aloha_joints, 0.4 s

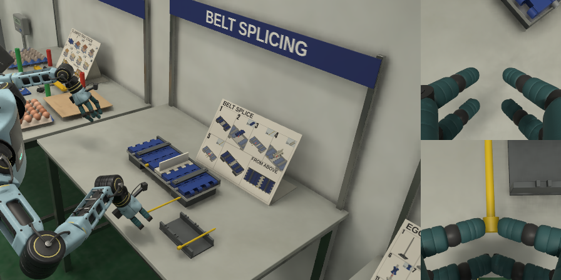R joints 42 55 -59 122 44 -69 128, 484 -156 48, 47 20 -86, 40 -92 0, 7, tips 19 -11 108, 19 12 109, -19 6 107, -19 -5 107. L joints 113 121 -104 131 -93 71 -94, 371 430 169, 49 -13 -86, -25 -97 0, 22, tips 18 19 131, 19 -19 131, -19 -20 131, -19 19 131. Torso joints 705. Base. Camera 333 -1264 1003, 28 82 -49, 96 -29 6
[1.966, 2.119, -1.818, 2.288, -1.625, 1.241, -1.644, 0.20, 0.018, 0.019, 0.131, 0.019, -0.019, 0.131, -0.019, -0.020, 0.131, -0.019, 0.019, 0.131, 0.732, 0.962, -1.038, 2.126, 0.769, -1.205, 2.231, 0.06, 0.019, -0.011, 0.108, 0.019, 0.012, 0.109, -0.019, 0.006, 0.107, -0.019, -0.005, 0.107, 0.705, 0.000, 0.000, 0.000]

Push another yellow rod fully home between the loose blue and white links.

[1.966, 2.120, -1.817, 2.288, -1.624, 1.241, -1.645, 0.20, 0.018, 0.019, 0.131, 0.019, -0.019, 0.131, -0.019, -0.019, 0.131, -0.019, 0.020, 0.131, 0.720, 0.685, -1.156, 2.190, 0.522, -1.410, 2.446, 0.00, 0.019, -0.006, 0.105, 0.019, 0.003, 0.102, -0.019, -0.001, 0.103, -0.019, 0.001, 0.102, 0.705, 0.000, 0.000, 0.000]
